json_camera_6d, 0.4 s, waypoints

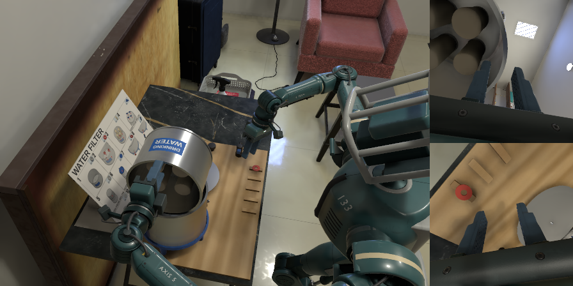R 122 34 1378, -27 82 51, -61 26 -75, 42. L -135 67 927, 20 -65 74, 4 -75 -66, 30. Base. Camera 1836, 3 -73 -69
{"right": {"position": [0.122, 0.034, 1.378], "rotation": [0.741, 0.516, -0.429, -0.613, 0.260, -0.747], "gripper": 0.042}, "left": {"position": [-0.135, 0.067, 0.927], "rotation": [-0.979, -0.159, 0.126, 0.036, -0.747, -0.664], "gripper": 0.030}, "base": [0.000, 0.000, 0.000]}

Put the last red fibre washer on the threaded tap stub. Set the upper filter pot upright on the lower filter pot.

{"right": {"position": [0.152, 0.043, 1.418], "rotation": [0.952, 0.304, 0.026, -0.192, 0.663, -0.723], "gripper": 0.045}, "left": {"position": [-0.136, 0.068, 0.928], "rotation": [-0.979, -0.160, 0.125, 0.038, -0.747, -0.664], "gripper": 0.030}, "base": [0.000, 0.000, 0.000]}
